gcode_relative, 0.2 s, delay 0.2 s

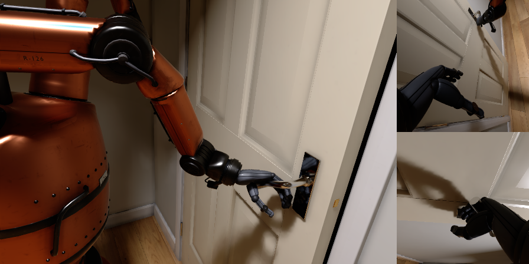R 607 117 938, 66 -42 -62, 72 59 36, 26, tips 13 20 104, 18 58 105, 3 59 105, -10 59 102. L 149 431 1119, 1 -1 -100, -100 0 -1, 81, tips 13 10 103, 18 -89 104, 3 -89 105, -11 -90 102. Camera 567 -412 1328, -26 88 -39, 95 30 5

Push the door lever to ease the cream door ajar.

T1 G91 G1 X-24.8 Y-4.8 Z6.2 A5.3 B4.4 C-1.9 S26.1
T2 G91 G1 X-0.1 Y0.1 Z0.0
